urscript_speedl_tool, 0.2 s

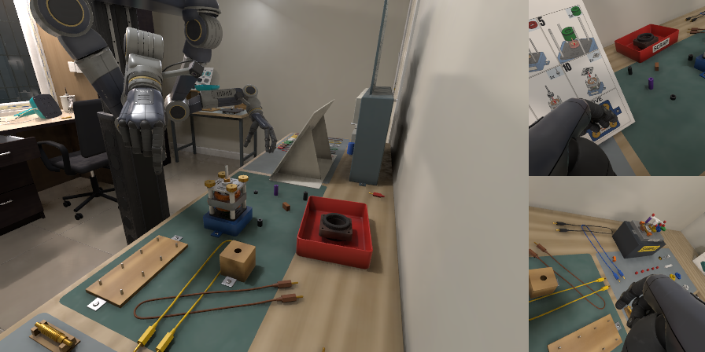R -205 178 495, 0 100 -1, 25 -1 -97, 40, tips 15 9 125, 16 84 125, 6 43 74, -10 41 66, -21 39 60. L -24 300 1014, -24 91 -35, -82 0 57, 95, tips 15 8 124, 21 -101 126, 4 -102 125, -13 -102 121, -28 -100 105. Base. Camera 1202, 1 39 92, 100 -2 0

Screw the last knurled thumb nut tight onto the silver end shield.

halt
